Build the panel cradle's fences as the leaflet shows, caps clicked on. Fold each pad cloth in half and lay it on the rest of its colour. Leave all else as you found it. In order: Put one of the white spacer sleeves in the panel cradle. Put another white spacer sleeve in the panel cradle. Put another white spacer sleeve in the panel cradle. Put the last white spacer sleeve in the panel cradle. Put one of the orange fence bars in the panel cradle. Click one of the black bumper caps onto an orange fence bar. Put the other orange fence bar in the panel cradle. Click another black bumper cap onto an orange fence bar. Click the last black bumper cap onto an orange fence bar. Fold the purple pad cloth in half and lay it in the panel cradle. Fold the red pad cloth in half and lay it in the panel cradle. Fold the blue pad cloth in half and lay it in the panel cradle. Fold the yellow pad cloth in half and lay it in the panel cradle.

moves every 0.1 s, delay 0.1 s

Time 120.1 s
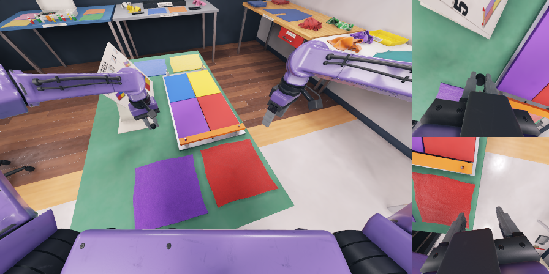C554 R565597342500600499580501560071e613533274 L444615349500600501589499545021e399533284 E500554

L527459464499526500500
L528464461499525500500e495488482
L527471461499523500500
L525478464499521501500
L521485470499517500500
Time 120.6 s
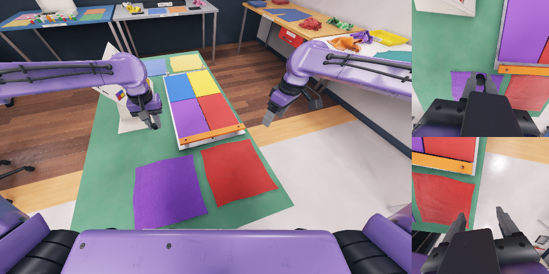C554 R565597342500600499580501560071e613533274 L454600336500600501599500514021e397527277 E500554

L517491477500513500500
L511495485
hold
L502499497
hold
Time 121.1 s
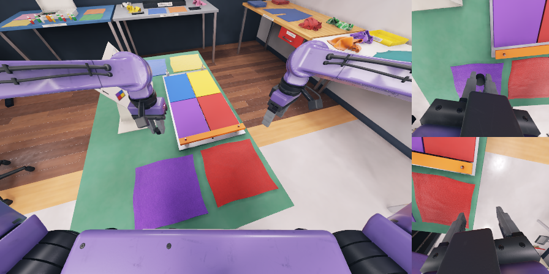C554 R565597342500600499580500560071e613533274 L459597328500600501600500500021e397525274 E500554

hold
B499500500
B491500500
B476500500
B459500500
B448500501
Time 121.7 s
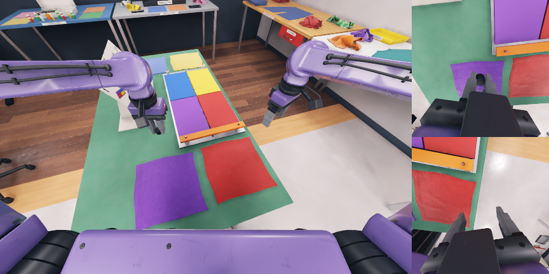C555 R565598341500600499580501560071e613533273 L459598328500600499600500500021e397525274 E500554

B444500501
B447500501
B456500500
B471500500
B488500499
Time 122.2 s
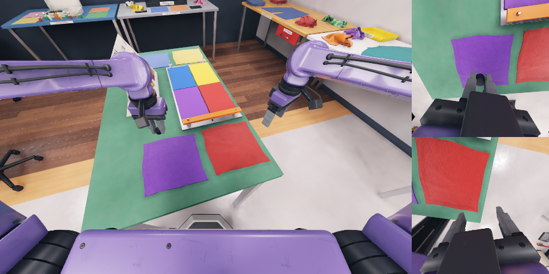C554 R565597342500600500580500560071e613534276 L459597329500600501600500500021e397525277 E500554

B496500495
B496500487
B491500477
L502498497 B488500468
R502498496 B484501460
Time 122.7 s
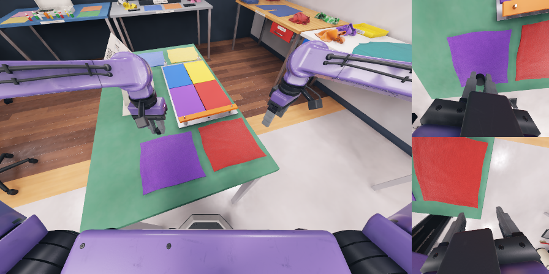C555 R565597341500600499580501560071e613533275 L459598328500600500600500500021e397525273 E500554

B480501452
B477501445
R501500499 B474501440
L500499499500501500500 B472502433
L501499499 B469502427
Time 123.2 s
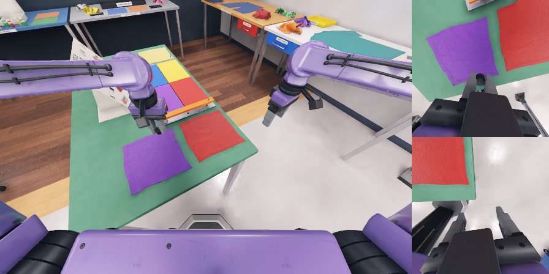C555 R565597341500600499580501560071e612533277 L459597328500600500600500500021e396525273 E500554

B467502422
B466503419
R500499499 B465503414
B464503413
B463503414
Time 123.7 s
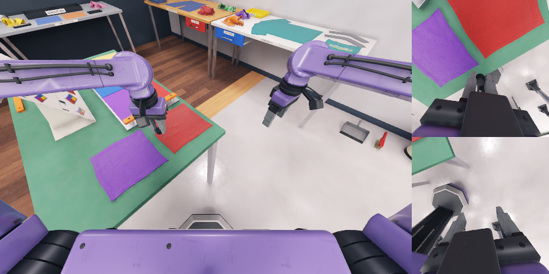C554 R566597341500600499580501560071e612534278 L460597328500600500600500499021e396525273 E500554

B463503412
B463503412
B463503413
B464503415
B466503419
